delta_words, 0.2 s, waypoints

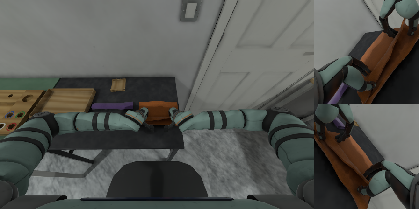R 83 578 299, -1 100 5, -17 -5 98, 26, tips 13 20 105, 18 59 105, 3 59 105. L -67 578 299, 1 100 5, -18 5 -98, 26, tips 13 -20 105, 18 -59 105, 3 -59 105. Base. Head 0 50. Camera 1385, 0 83 56, 100 0 0

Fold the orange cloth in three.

R up 13 away 8 open 1t500499500m500501500 L up 13 away 7 tipaway 0 close 1t500500500i500500500m500500500
